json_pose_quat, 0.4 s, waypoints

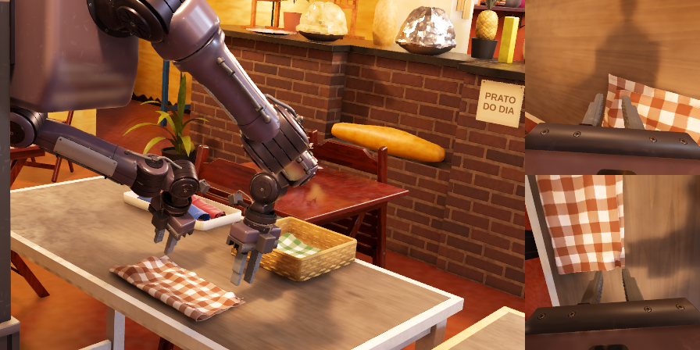R 459 -79 63, -13 14 -98, 99 -2 -13, 30. L 462 181 60, 17 44 -88, 5 -90 -44, 30. Base. Camera -607 -1050 667, 73 64 -25, 67 -73 8
{"right": {"position": [0.459, -0.079, 0.063], "rotation": [0.095, -0.714, -0.693, -0.002], "gripper": 0.030}, "left": {"position": [0.462, 0.181, 0.060], "rotation": [0.225, -0.970, -0.004, -0.089], "gripper": 0.030}, "base": [0.000, 0.000, 0.000]}

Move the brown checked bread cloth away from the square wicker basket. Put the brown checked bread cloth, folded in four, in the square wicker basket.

{"right": {"position": [0.459, -0.078, 0.072], "rotation": [0.088, -0.718, -0.690, -0.011]}, "left": {"position": [0.462, 0.181, 0.059], "rotation": [0.225, -0.970, -0.004, -0.090]}}
